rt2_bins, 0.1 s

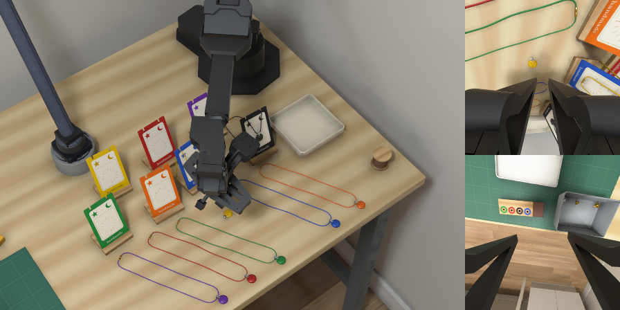R 396 -470 200, -2 -2 -100, -6 100 -2, 66. L 349 129 85, -19 27 -95, -98 -9 17, 15. Camera 1006 -452 1454, -42 40 -81, 70 71 -2

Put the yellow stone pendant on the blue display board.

0 128 128 128 128 128 128 0 130 127 124 132 120 136 196
